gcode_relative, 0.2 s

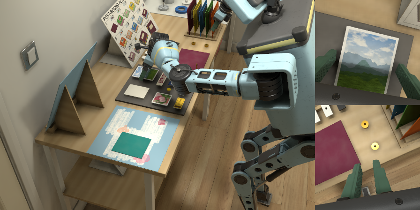R 413 -360 146, 36 -6 -93, -16 -99 1, 20. L 660 -11 35, 37 1 -93, 6 -100 1, 106. Base. Camera 25 1365 1144, 29 -69 -66, -93 -38 -1

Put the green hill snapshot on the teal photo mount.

T2 G91 G1 X0.0 Y0.0 Z0.0 A0.0 B0.0 C0.0 S84.0
